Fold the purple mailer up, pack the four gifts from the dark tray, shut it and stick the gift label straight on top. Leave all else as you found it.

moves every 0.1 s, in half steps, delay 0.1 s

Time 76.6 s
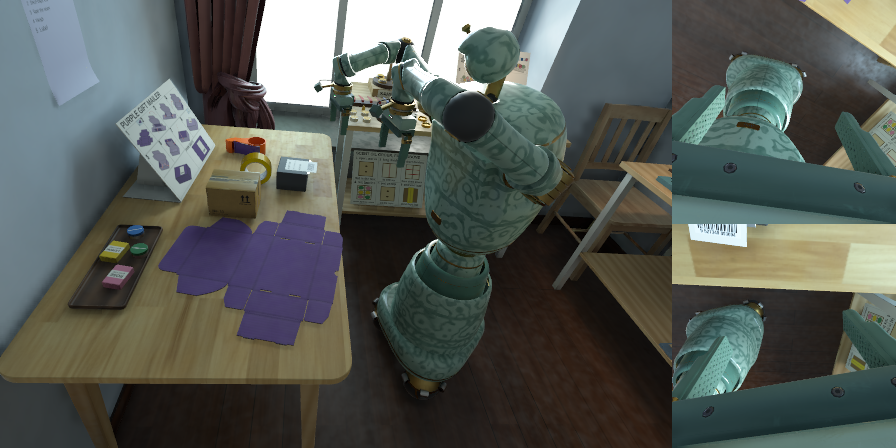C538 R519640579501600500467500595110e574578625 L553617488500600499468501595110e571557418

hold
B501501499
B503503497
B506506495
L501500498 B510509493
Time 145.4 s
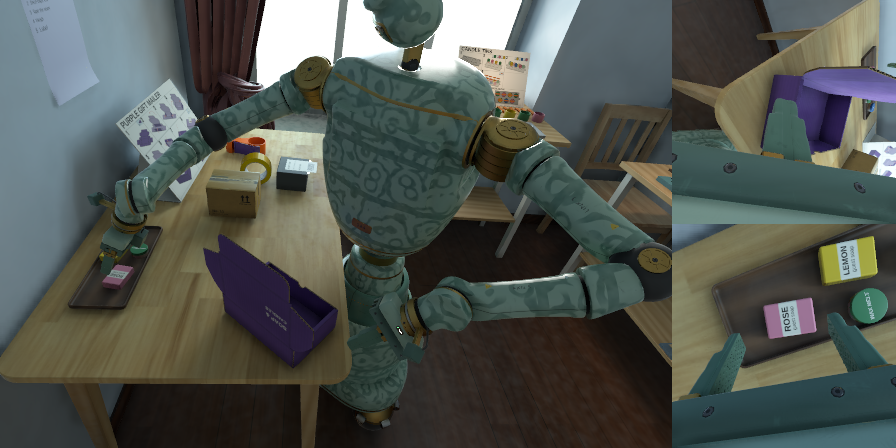C538 R383669416457590503507500600083e430611482 L526654356428570503440436548000e630585350

R503502499
hold
hold
hold
R493528507500504500500
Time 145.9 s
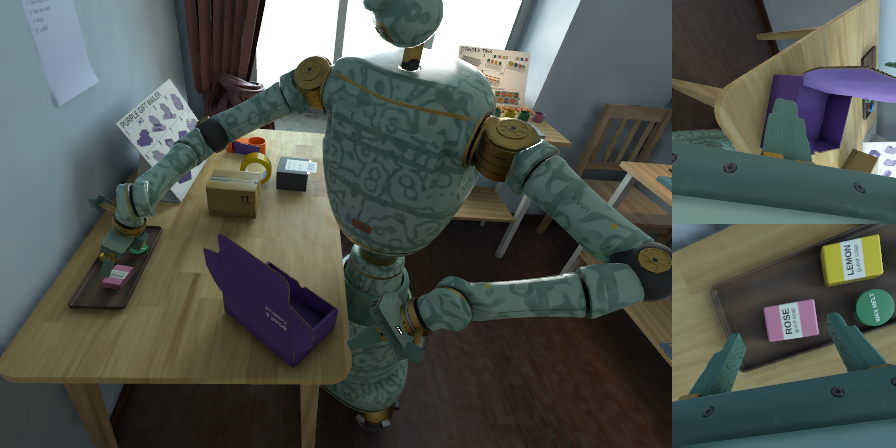C538 R384670415457590503507500600083e431611482 L526654356428570503440436548000e630585350

R487556513500508500500
R491560511
R497548505499502502500
R498538503
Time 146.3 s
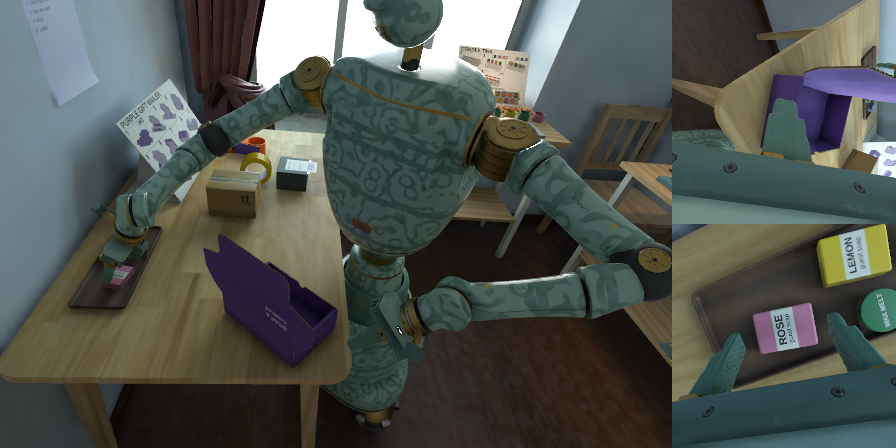C538 R382680417457590505511500599083e433614480 L526654356428570503440436548000e630585350

R501528503
R502514501
hold
R500498500
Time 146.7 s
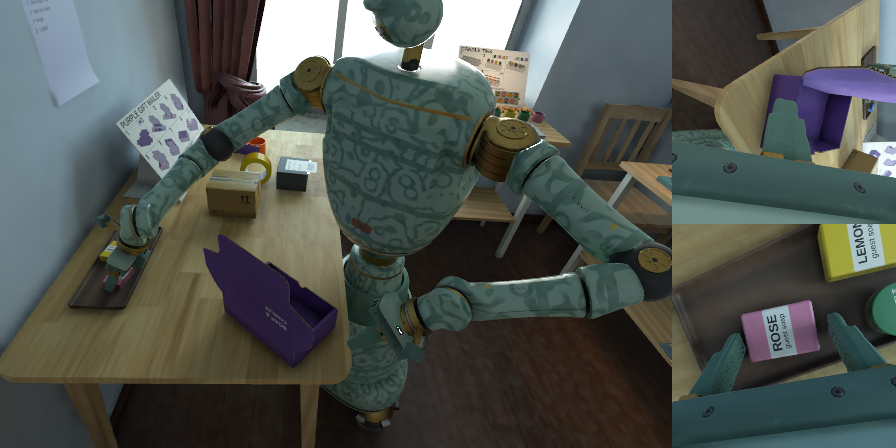C538 R382685418456590504511500599083e434616479 L526654356428570503440436548000e630585350

R500498500500500500460
R500498500500500500460
R500498500500500500460
R500500500500500500490
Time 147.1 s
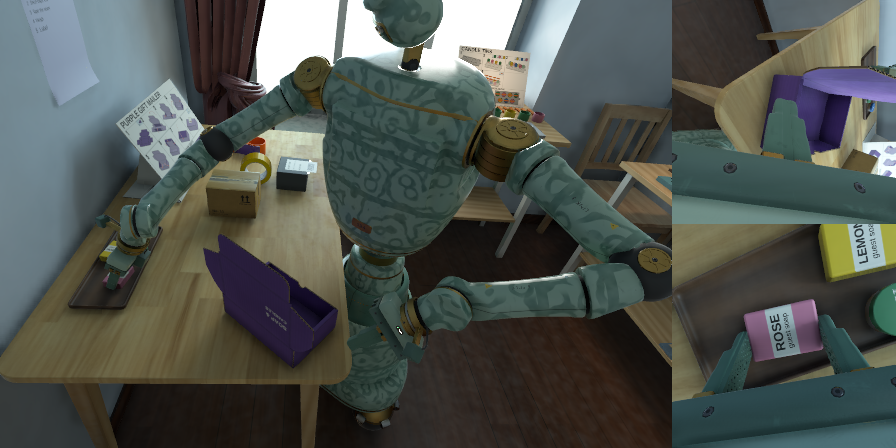C538 R382685417456590504511500599066e434616479 L526654356428570503440436548000e630585350

R500492500500500500490
R500454500500500500490
R502412501
R514394504500498500500e474466531
R529400507501494498500e476466534
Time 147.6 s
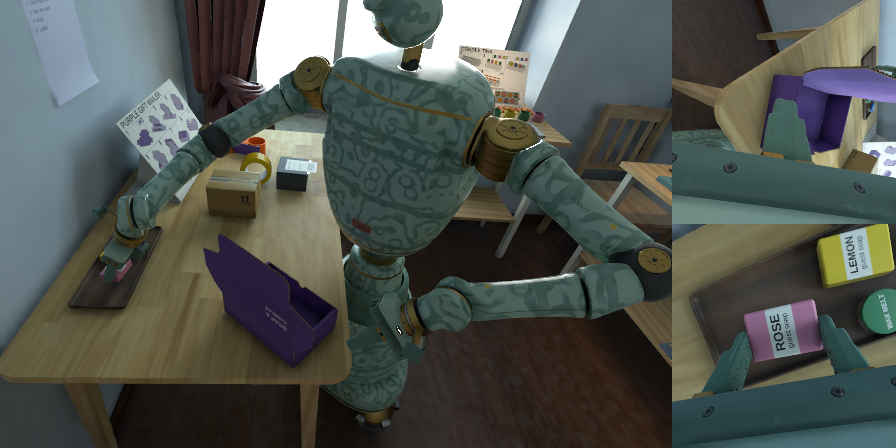C538 R382673417456590504510501599066e431611484 L526654356428570503440436548000e630585350

R558430513501488498500
R587462520503482499500
R603486525502478501500
R607496525501478498500
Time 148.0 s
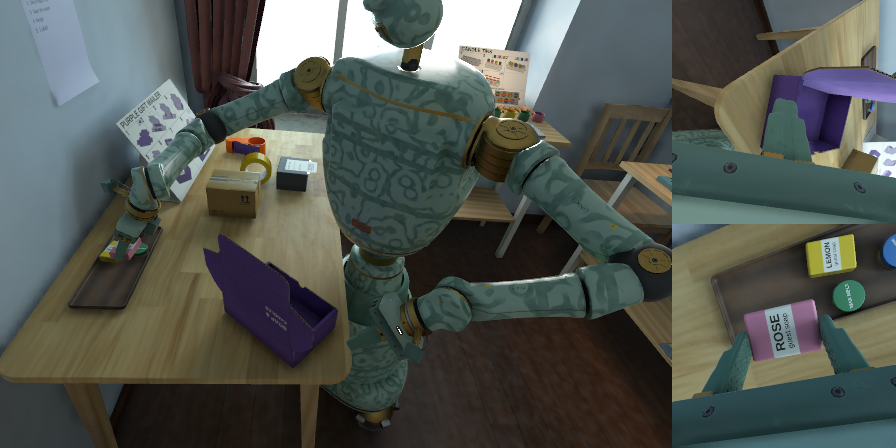C538 R396660421455590499500500600066e429608494 L526654356428569503440436548000e630585350

R608502523501478498500
R609502522501476498500
R610502517501476498500
R611502511501476498500
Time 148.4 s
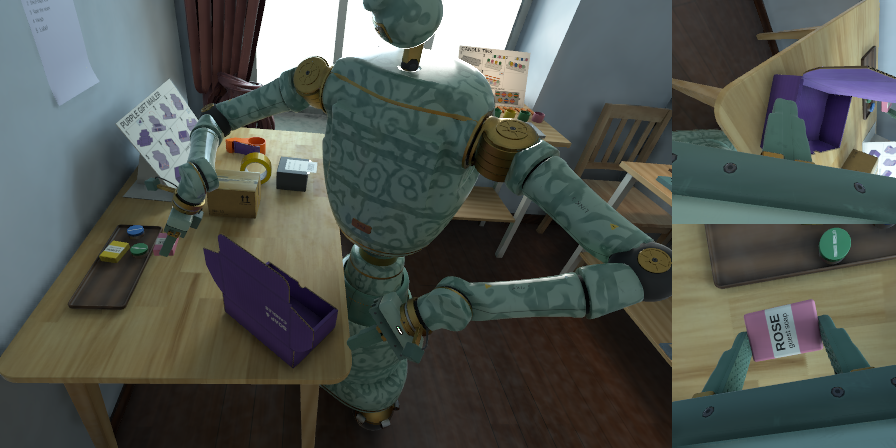C538 R419660425456590492482501598066e430609502 L526654356428569503440436548000e630585350

R613500498501474498500
R612500488503472499500
R609502474503472499500
R604502462500474500500
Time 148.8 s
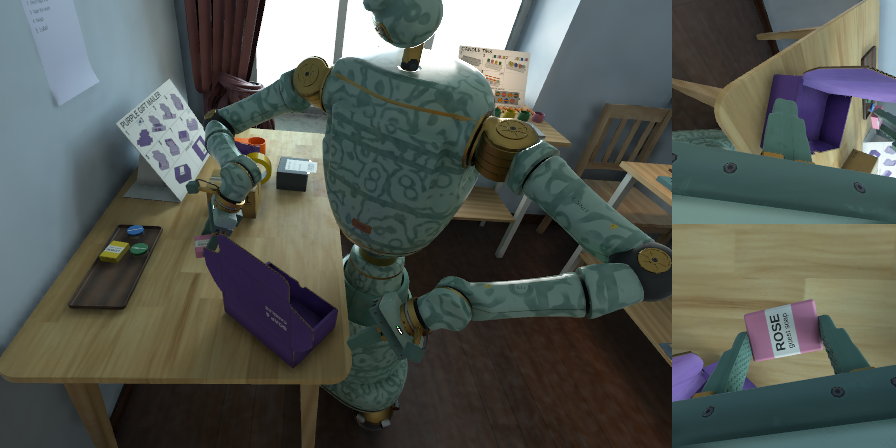C538 R442660424459590484463500593066e433616496 L526654356428570503440436548000e630585350

R599500449500474500500e527538427
R593498438500472500500e531534418
R587498430501474498500e536530414
R581500424499476497500
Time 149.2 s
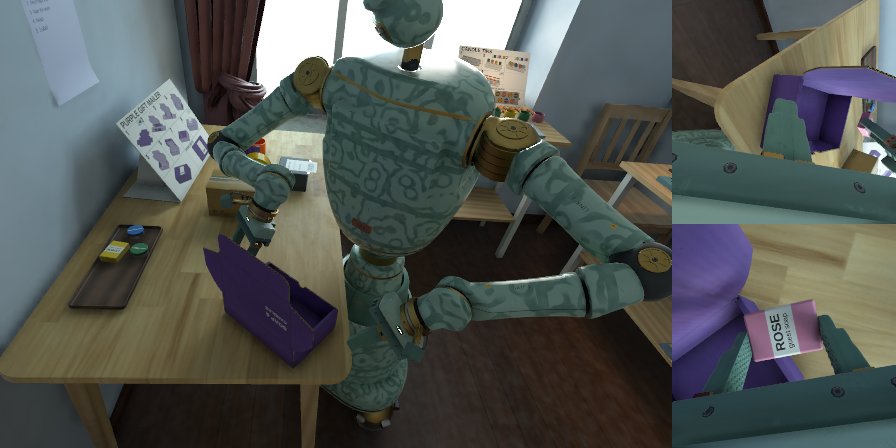C538 R463660413463590477446499584066e440624479 L526654356428570503440436548000e630585350

R577500419498476499500
R574498417498476499500
R572498416498476499500
R571502417498476499500
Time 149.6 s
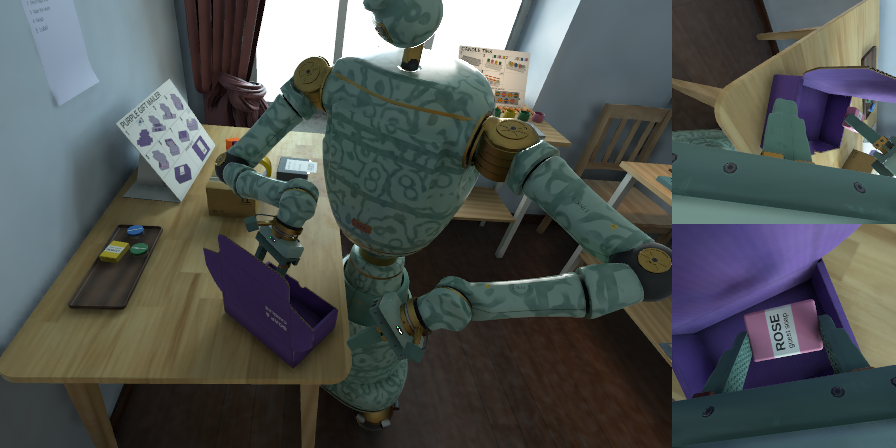C538 R480660395468590471432499573066e451627461 L526654356428570503440436548000e630585350

R562520428498478499500
R550538444498482499500
R528530468
R509510489498496499500
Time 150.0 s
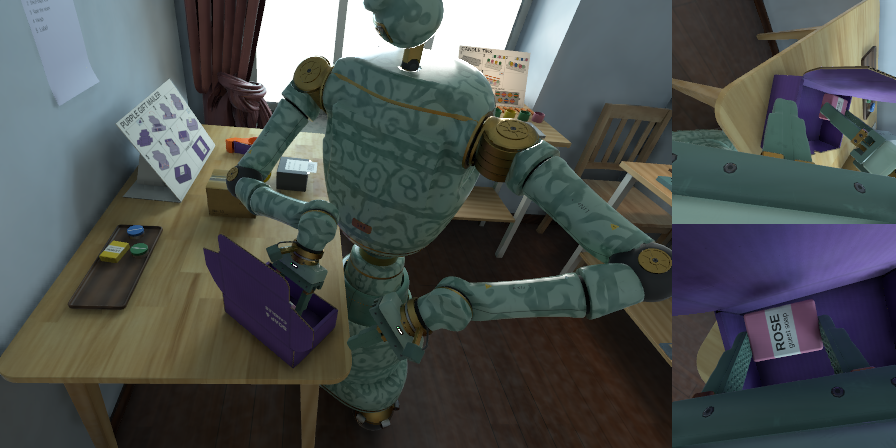C538 R492666381472590467422499563066e459627452 L526654356428570503440436548000e630585350

hold
hold
hold
R496540500e496502507
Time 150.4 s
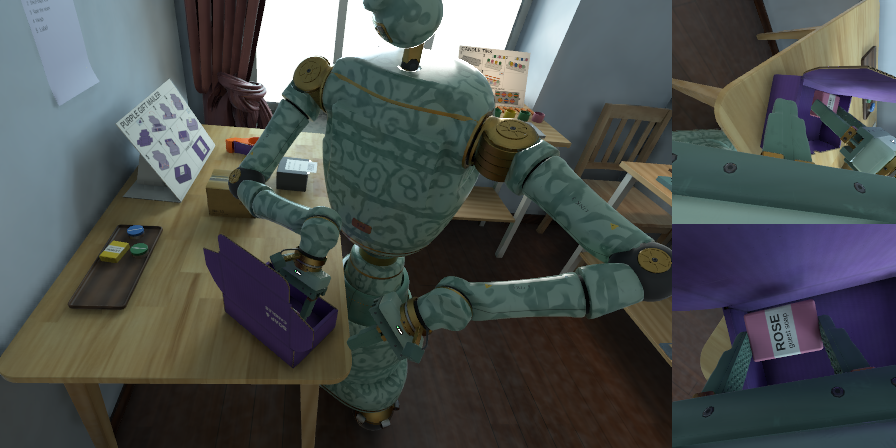C538 R492666380473590466422500562066e459627452 L526654356428570503440436548000e630585350

R492578497500498500500e499508513
R492580497e503512514
R497564501e505512510
R499546502e505508508
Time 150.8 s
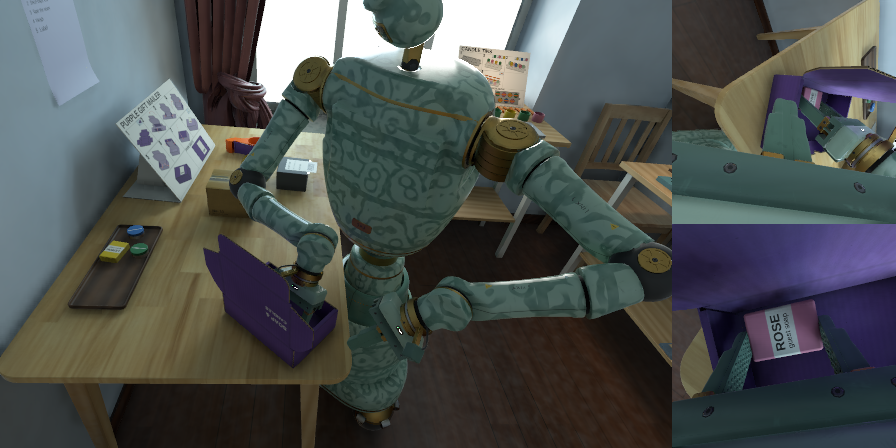C538 R491680380473590466421500562066e459629454 L526654356428570503440436548000e630585350

R501530503497500501510e502504504
R501514503e502502501
R500504500500500500500
R500500500
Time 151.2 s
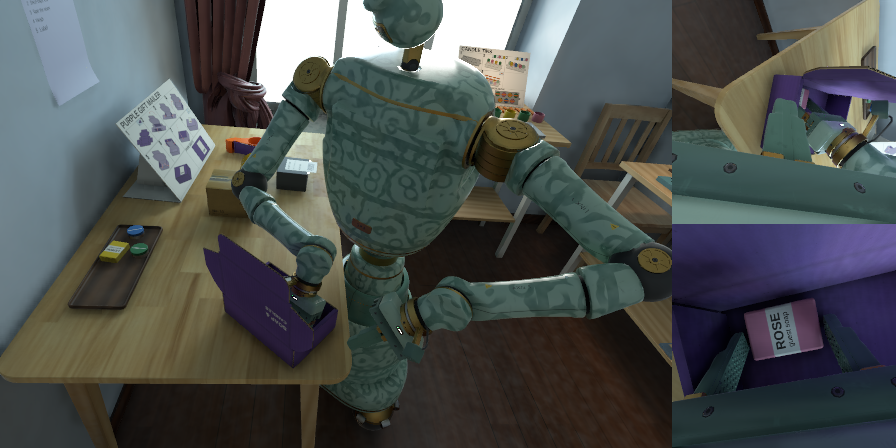C538 R491686380473590465421500562076e460630454 L526654356428570503440436548000e630585350

R500492500
R499456502
R499418502501502498500
R498400503501504498500
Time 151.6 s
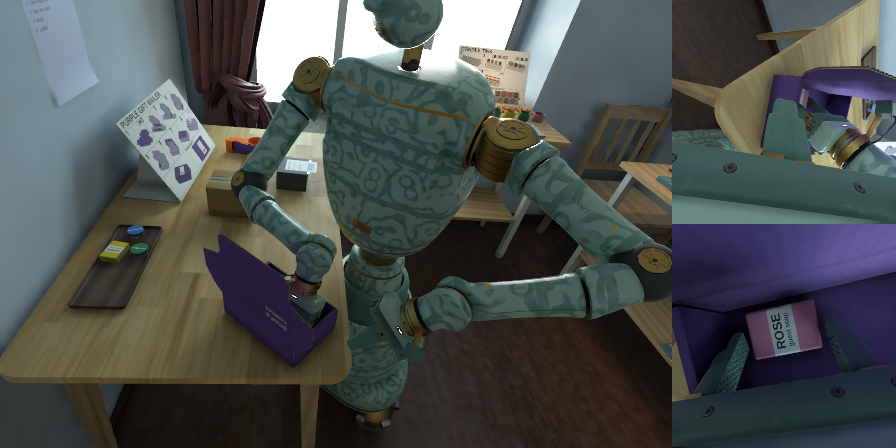C538 R491680380473590465421500562076e459629454 L526654356428569503440436548000e630585350

R490400508501506498500e484480488
R466424528501508498500
R440454550503510499500
R426478565504510498500
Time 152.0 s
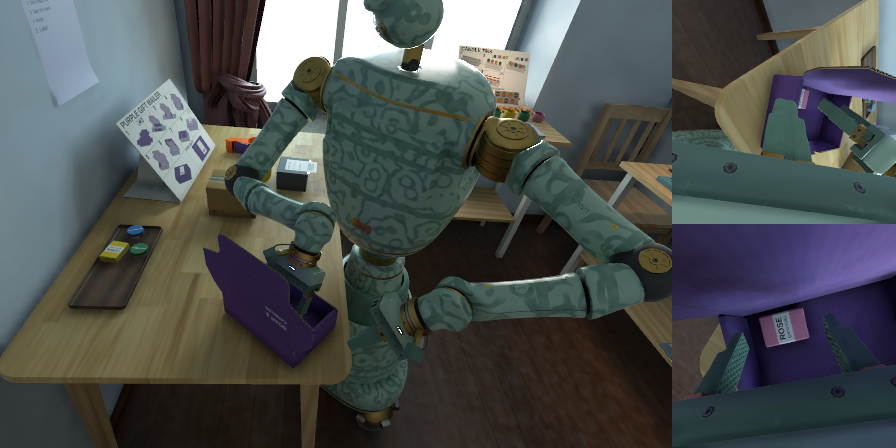C538 R488663383473590467424501564076e455626454 L526654356428569503440436548000e630585350

R421492569504510498484
R418498569504512498500
R418500569504512498500
R418500569502510497500
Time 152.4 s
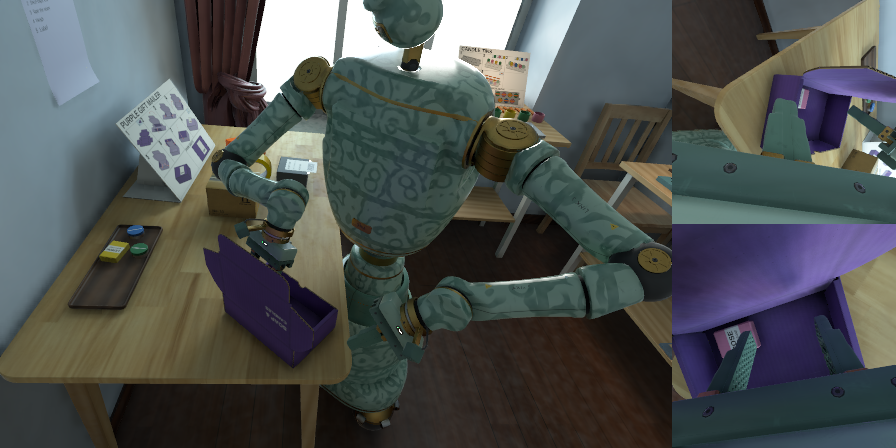C538 R469660398473592471430501571060e441623474 L526654356428569503440436548000e631585350

R420500570502510497500
R418500569504512498500
R420500567504512498500
R418498566501510498500
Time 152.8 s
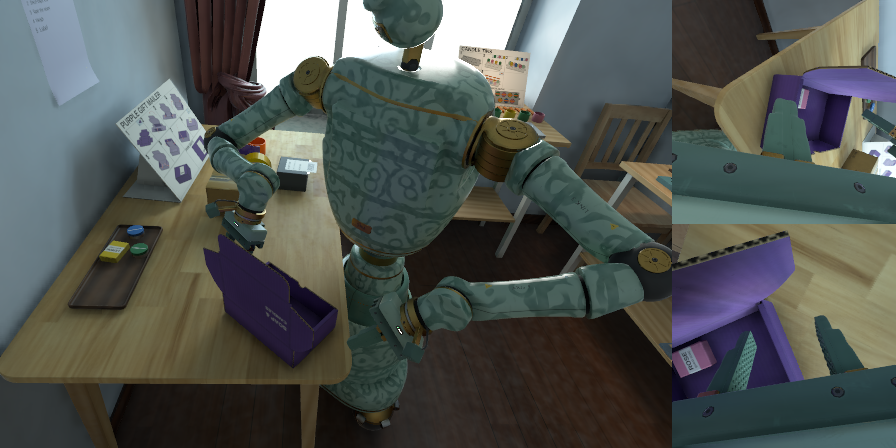C538 R452660413473593475435501576060e433615493 L526654356428569503440436548000e630585350

R419500565501510498500
R415500560504510498500
R411498555504510498500
R409498551502510497500
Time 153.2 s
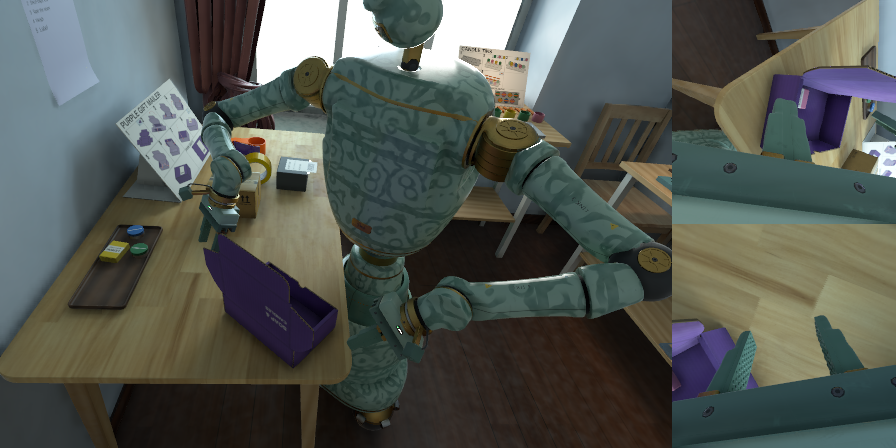C538 R434660426473594479441501581060e429605509 L526654356428569503440436548000e630585350

R407498546502510497500
R404498539502510497500
R402498535501510498500
R401500532503510499500
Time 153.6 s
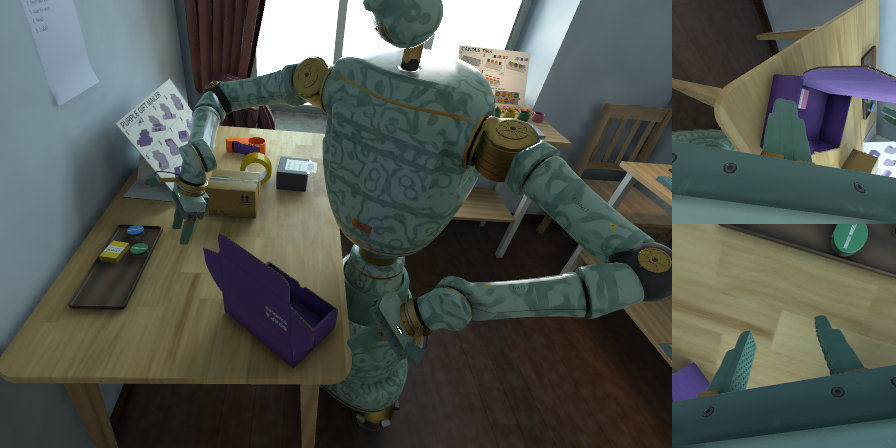C538 R413660435474595482447502585060e428596517 L526654356428569503440436548000e631585350

R401500530503510499500
R402504528502512497500
R407512527502514497500
R433538519502516497500
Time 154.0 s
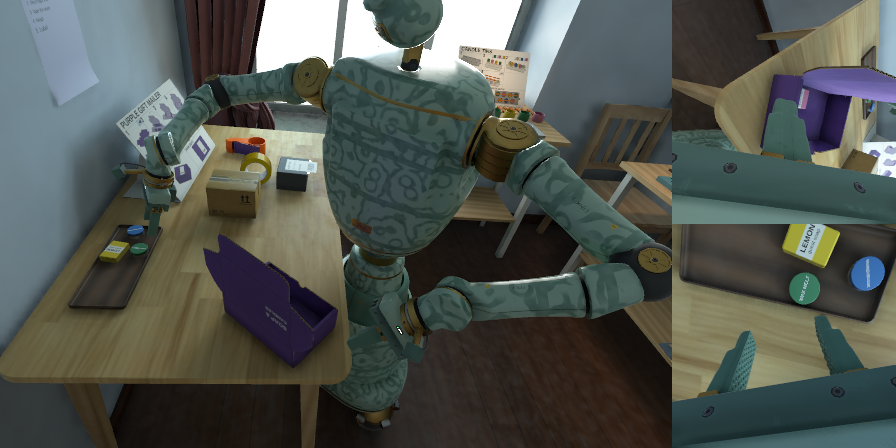C538 R392661442475596486455501589060e428595516 L526654356428570503440436548000e630585350

R464558513505516496500
R487542506504512498500
R497514501
hold
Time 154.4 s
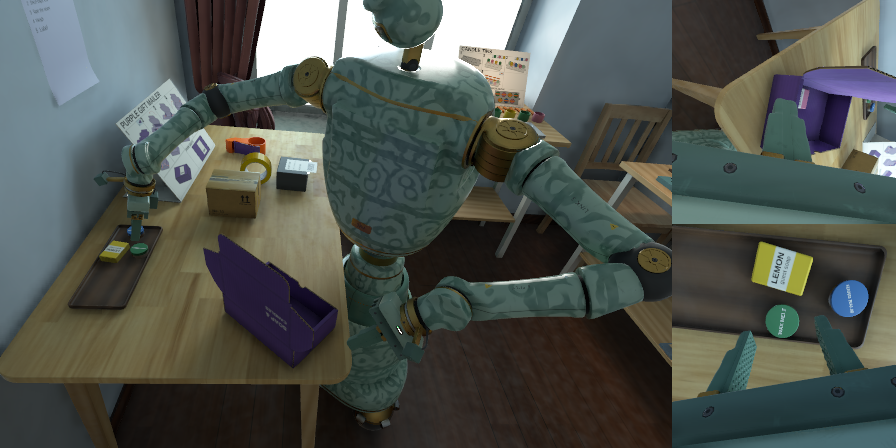C538 R384670444476597491463500593060e428600513 L526654356428570503440436548000e630585350

hold
hold
hold
R502522497500512500500
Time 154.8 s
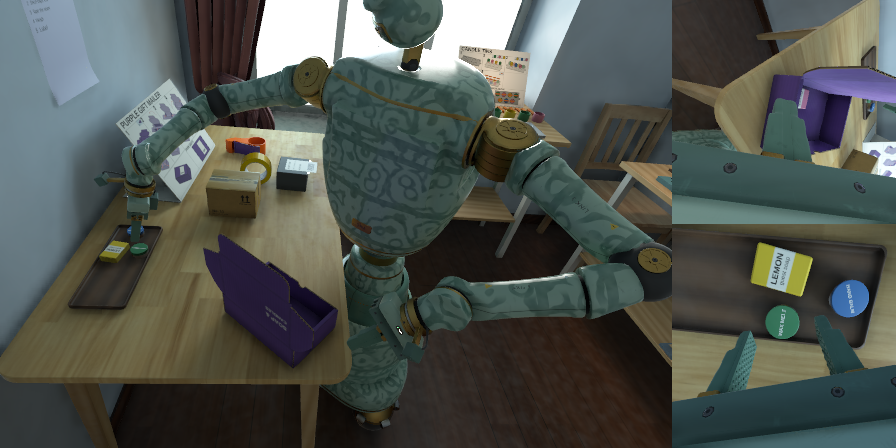C538 R384670444476597491464500593060e428600513 L526654356428570503440436548000e630585350

R503544495500524500500
R502558497500524500500
R501556498500516500500
R503548499500508500500
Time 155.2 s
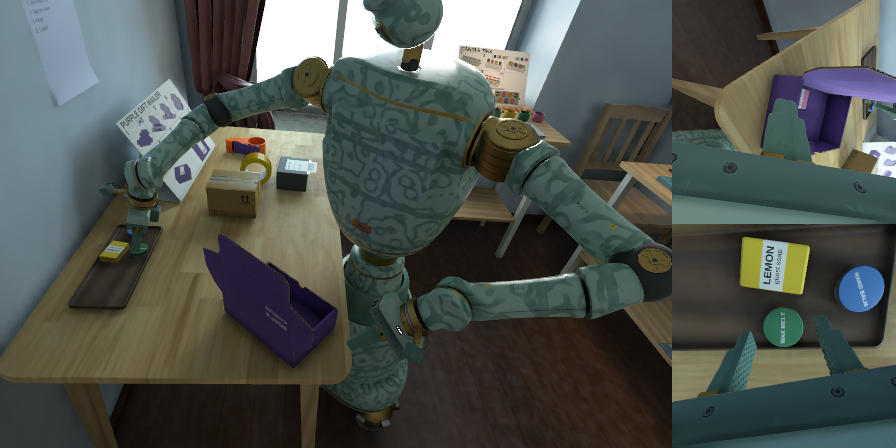C538 R384681443475597495478500598060e429606508 L526654356428570503440436548000e630585350

R503534499
R502518501
R500506500499500502500
hold
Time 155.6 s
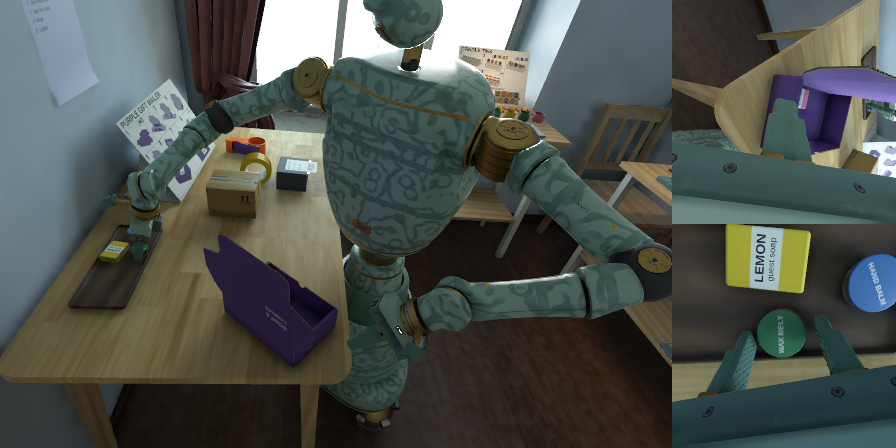C538 R385686443475597495479500598060e430609506 L526654356428570503440436548000e630585350

R500498500500500500460
R499498502500500500460
R500498500500500500460
R502498501500500500490
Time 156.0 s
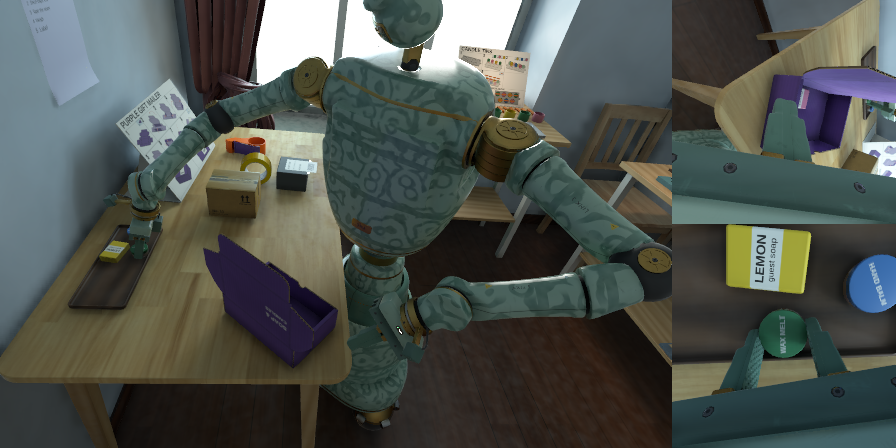C538 R385686443475597495479500598043e430609506 L526654356428570503440436548000e630585350

R502492501500500500490
R500456500500500500490e490472512
R500416500
R509396501
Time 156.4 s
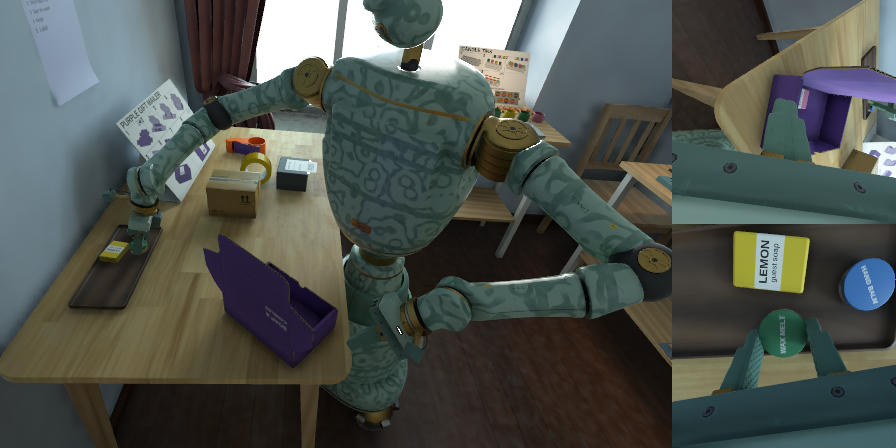C538 R385677443474596494479500598043e428604509 L526654356428570503440436548000e630585350

R522400499500498500500
R546418494500492500500
R575440490501488498500
R593460488501486498500
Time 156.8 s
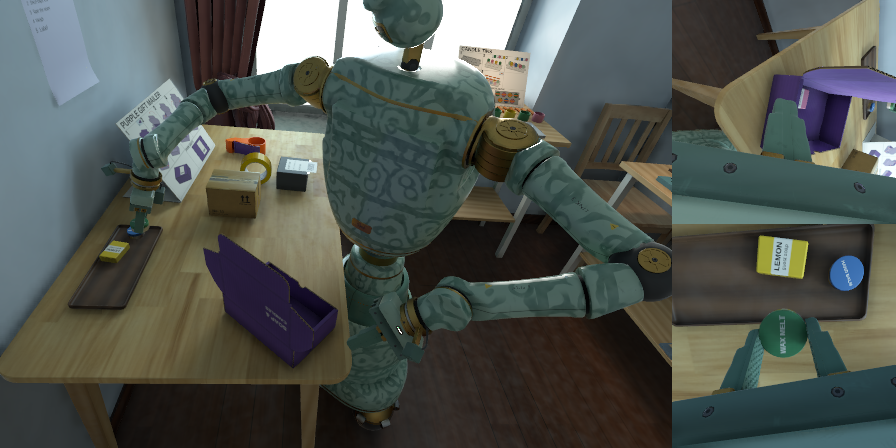C538 R394659442474596493474500597043e427595515 L526654356428570503440436548000e630585350

R600474488501484498500
R605480488501484498500
R606480486501484498500
R605482484501484498500
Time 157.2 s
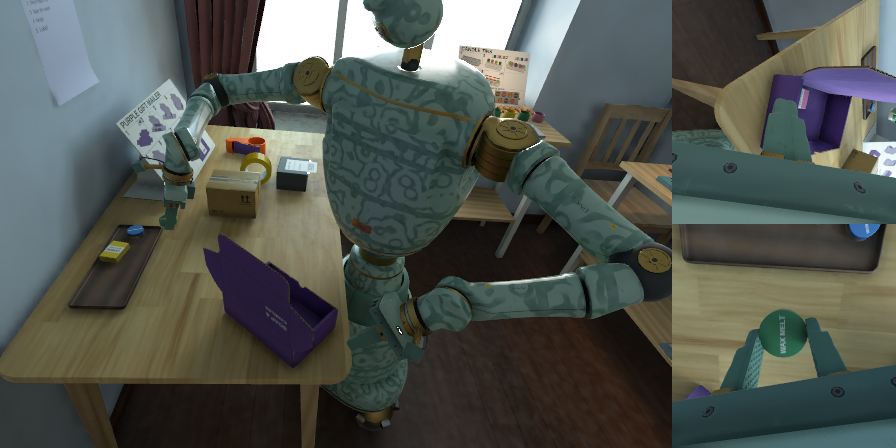C538 R416654439475596490463500593043e427594516 L526654356428570503440436548000e630585350

R604484481501484498500
R604488478501484498500
R604490474500484500500
R603494468500484500500
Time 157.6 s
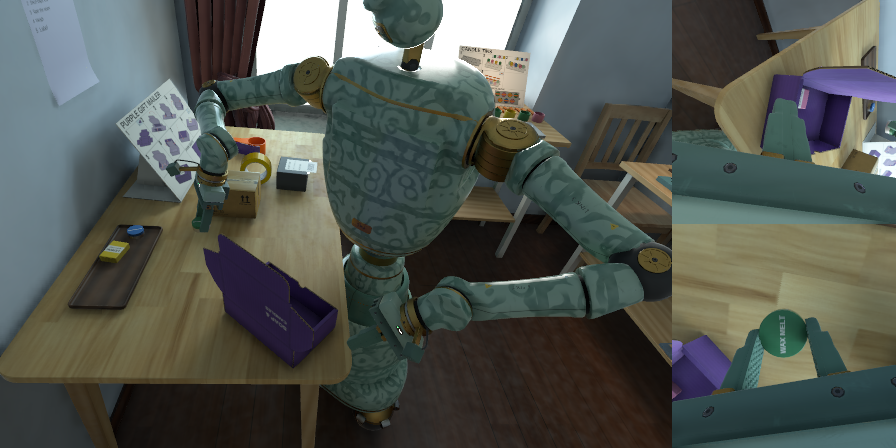C538 R435651435477596488454500589043e427597512 L526654356428570503440436548000e630585350

R601498464501484498500
R598500458501482498500
R595502454500482500500
R593506450498484499500
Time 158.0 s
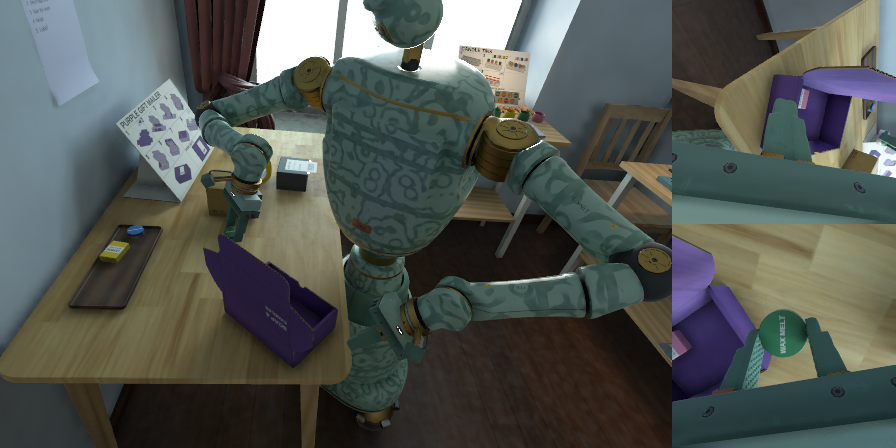C538 R459651426478597485442499581043e428608492 L526654356428570503440436548000e630585350

R591510446499484497500
R587514444501484498500
R585516440500484500500e544534407
R582516438498484499500e552534414
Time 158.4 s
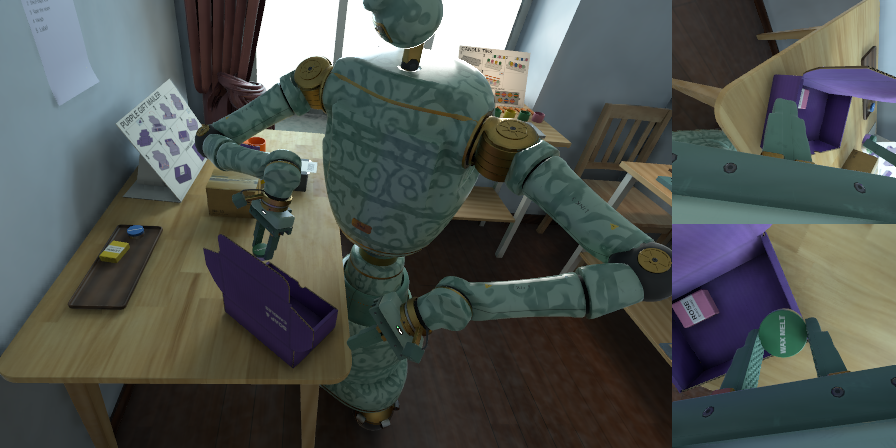C538 R478654413480597483432499574043e436615470 L526654356428570503440436548000e630585350

R582518438498484499500e557530420
R582518438498484499500e561528425
R581522440498484499500e567528436
R570540449498486499500e565536461
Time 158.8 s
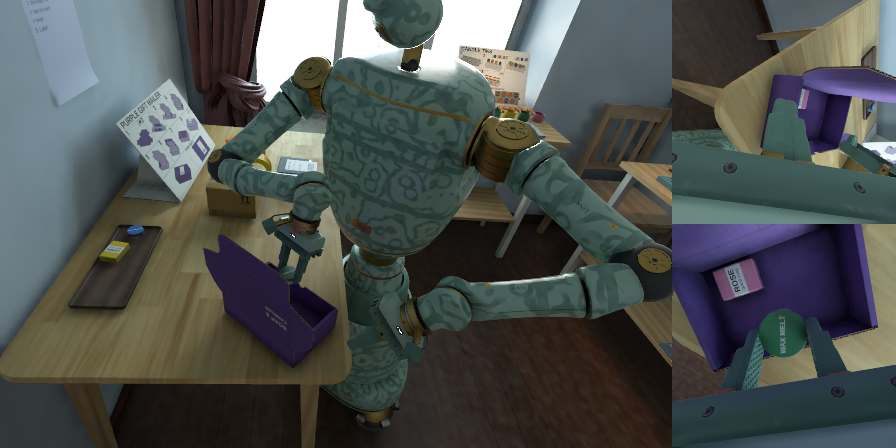C538 R495659400482597481424499565043e449621454 L526654356428570503440436548000e630585350

R553552460498490499500e560540484
R530538479498494499500
hold
hold
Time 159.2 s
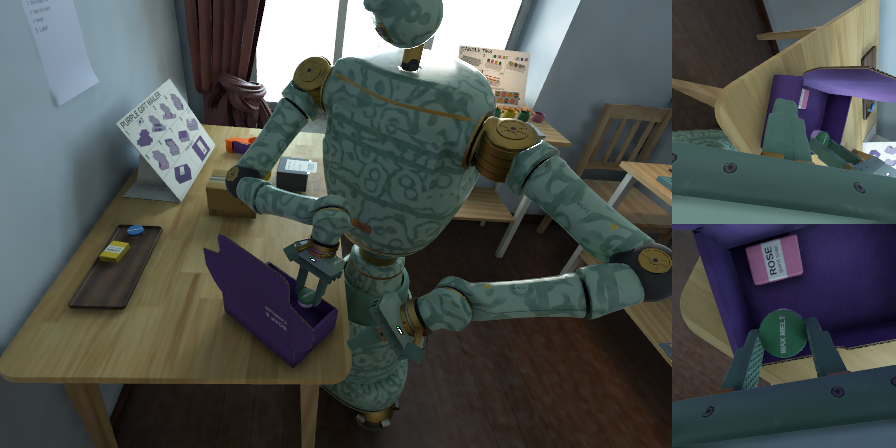C538 R503666394484597480421500561043e457626451 L526654356428570503440436548000e630585350

hold
hold
hold
R494540494
R489580491
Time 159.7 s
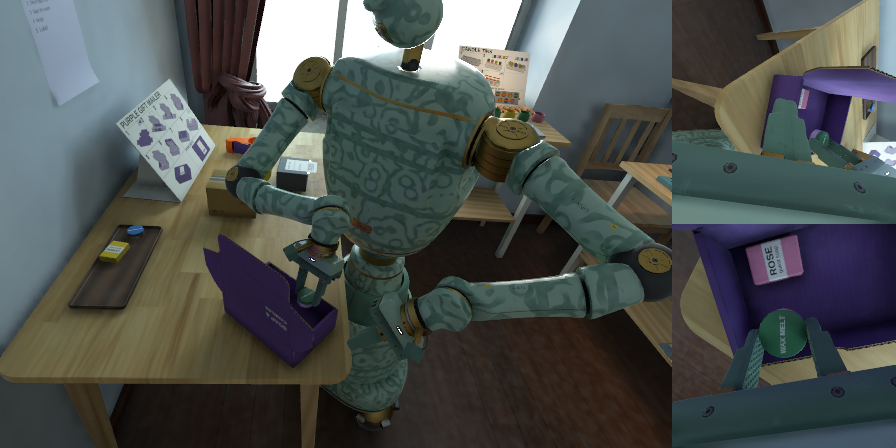C538 R503667394484597479421500561043e458627453 L526654356428569503440436548000e630585350

R493582493
R498564499
R502546501
R499532502498500499511
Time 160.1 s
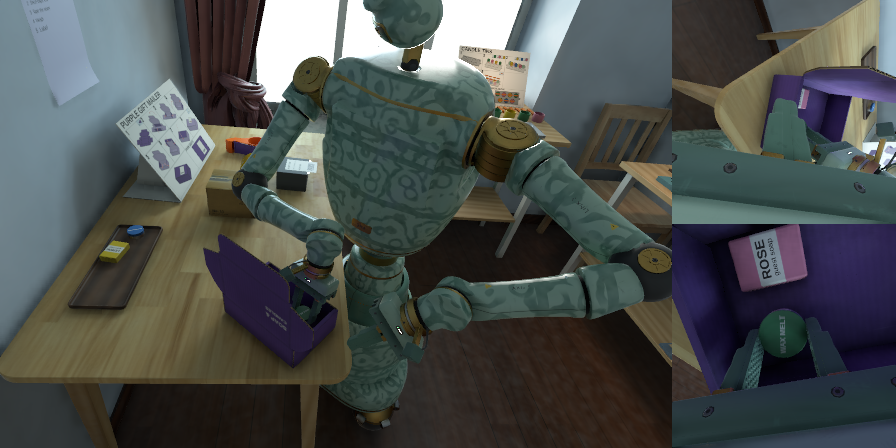C538 R501683393484597480421500562043e460632457 L526654356428570503440436548000e630585350

R499516502
R500506500500500500500
R500500500
R500490500
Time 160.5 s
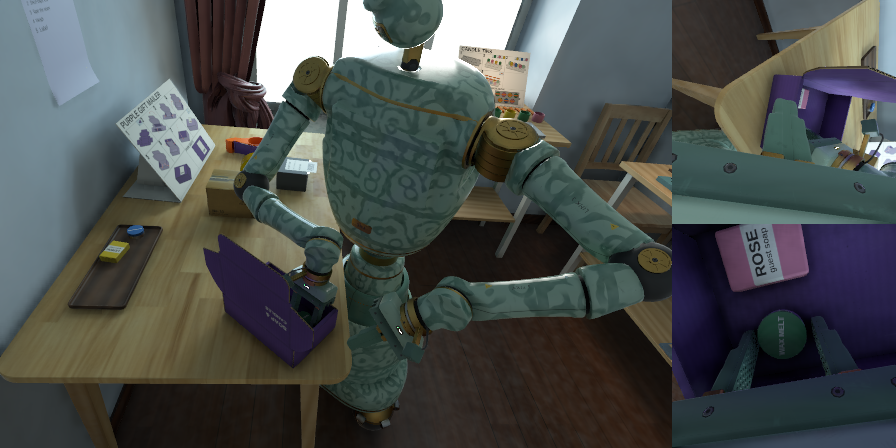C538 R501687393484597480421500562054e461632457 L526654356428570503440436548000e630585350

R500454500500502500500
R500416500499506502500e488480481
R498396503499508502500e482472472
R487398509499508502529
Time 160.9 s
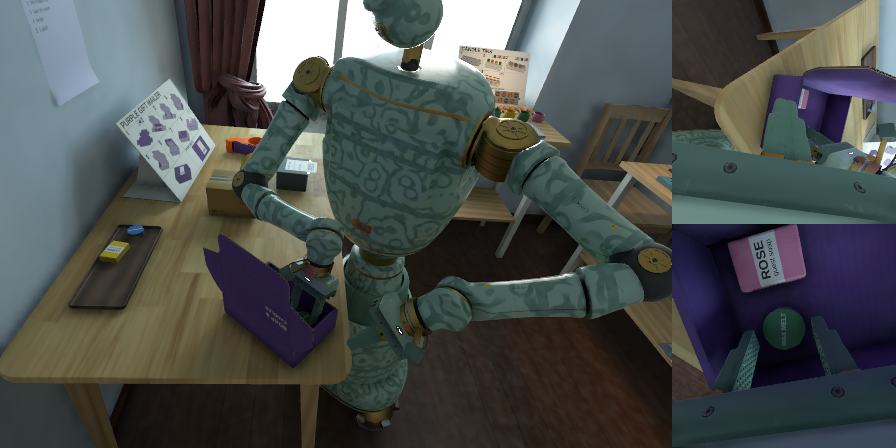C538 R501674393483596479423500564054e458629454 L526654356428569503440436548000e630585350

R460426522501512503500
R429454538501516503500 L499498502
R411478548501518503500
R404494551500518504500
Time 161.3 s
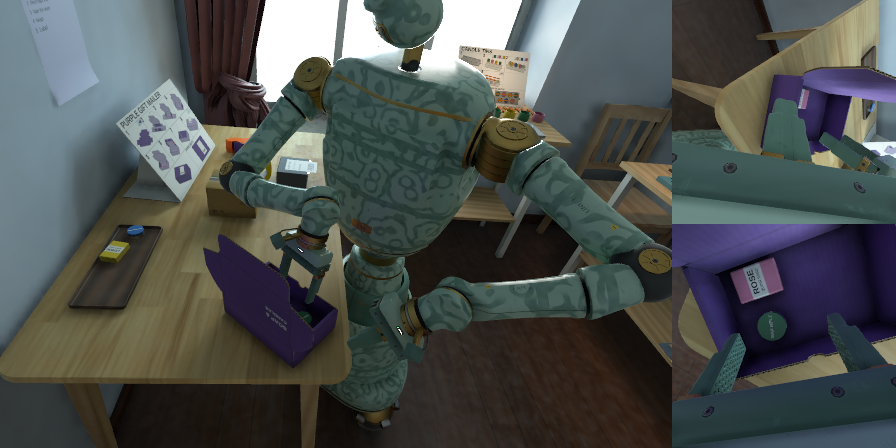C538 R493661397480596480428500569083e451624455 L526654356428569503440436548000e630585350

R403500552500518504500e450488579
R403500552500520504500e457488584
R405500553500520504500e461482584
R403500552500518504500
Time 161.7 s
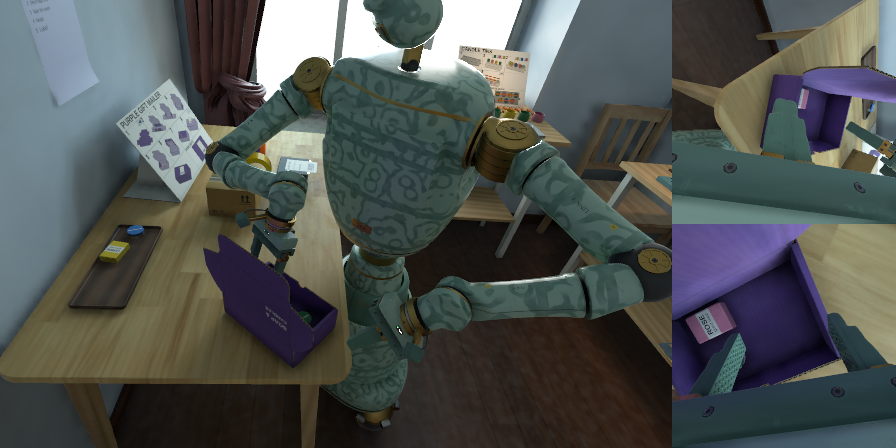C538 R470660410475595482440499580083e437619476 L526654356428569503440436548000e630585350

R404500551500518504500
R404500551500518504500
R405498549500518504500
R404498548500518504500
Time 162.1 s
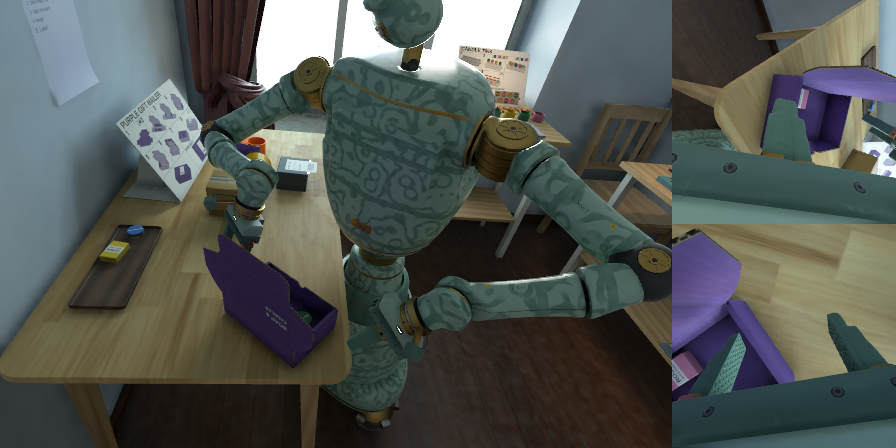C538 R449660420470594486451498587083e431612494 L526654356428569503440436548000e630585350

R401498544498518503500
R400500539498516503500
R399498533498516503500
R398498530500518504500
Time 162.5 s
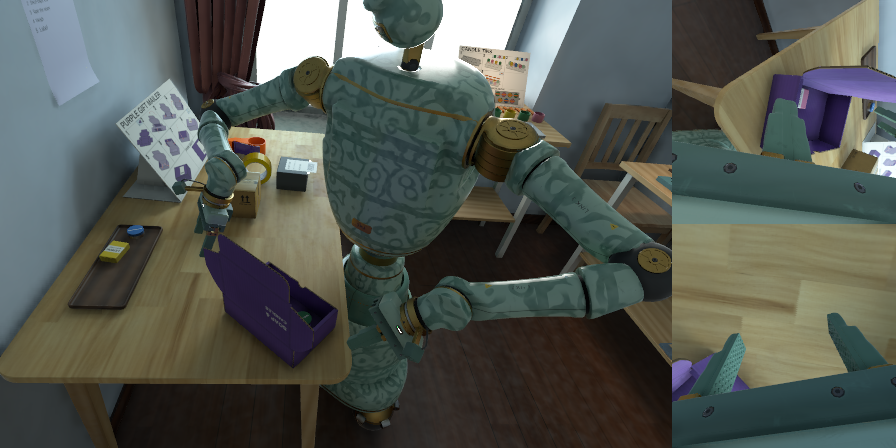C538 R428660429466593488462498593083e428604507 L526654356428569503440436548000e630585350

R396498526500518504500
R396498522498516503500
R396498519498514503500
R395498516498514503500
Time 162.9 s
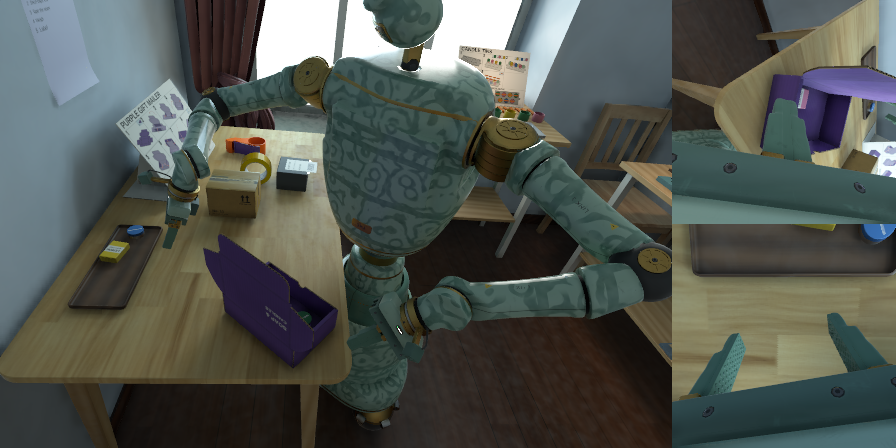C538 R405660434463593492474498597083e427600510 L526654356428569503440436548000e630585350

R395498516498516503500
R397500518498518506500
R399508517498520506500
R405518516497522505500
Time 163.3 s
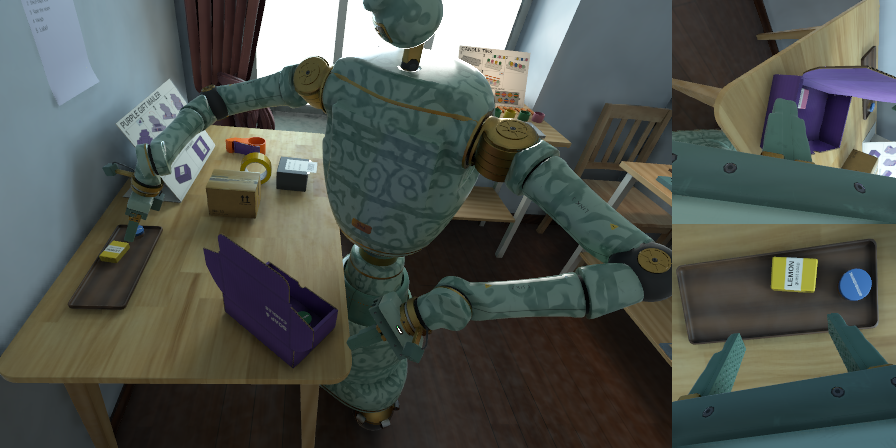C538 R382661438460592496487498599083e427600507 L526654356428570503440436548000e630585350

R434540510497528505500
R464552505497530508500
R487538501498518506500
hold
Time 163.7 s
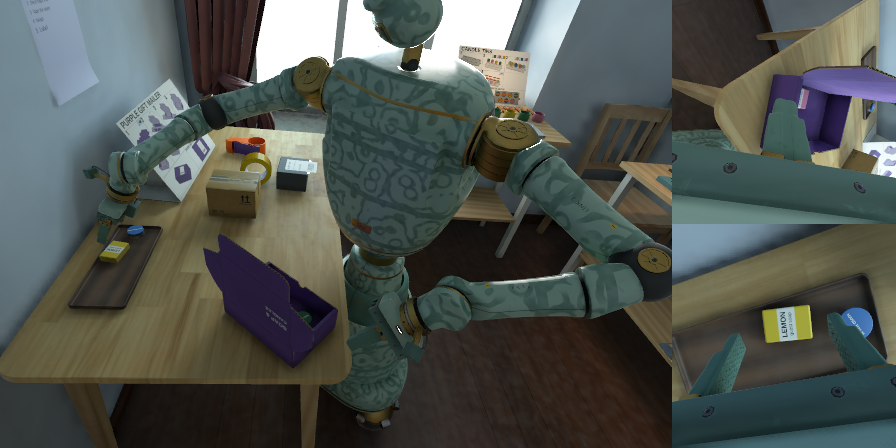C538 R369669440457590503506500600083e428605501 L526654356428570503440436548000e630585350

hold
hold
hold
hold
